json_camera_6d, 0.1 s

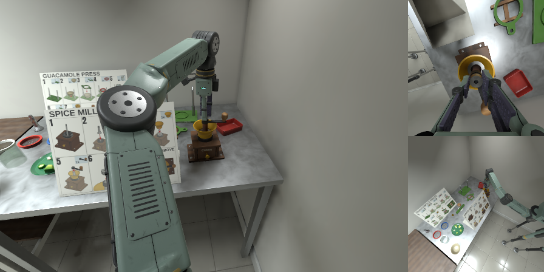R 4 -86 691, 0 80 59, 16 -59 79, 24. Base. Head -7 37. Camera 543, 0 -80 -60
{"arm": {"position": [0.004, -0.086, 0.691], "rotation": [-0.986, -0.098, 0.133, 0.165, -0.587, 0.793], "gripper": 0.024}, "base": [0.000, 0.000, 0.000], "head": [-0.122, 0.638]}

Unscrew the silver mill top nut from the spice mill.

{"arm": {"position": [0.004, -0.086, 0.691], "rotation": [-0.943, 0.199, -0.268, -0.334, -0.561, 0.758], "gripper": 0.014}, "base": [0.000, 0.000, 0.000], "head": [-0.123, 0.638]}
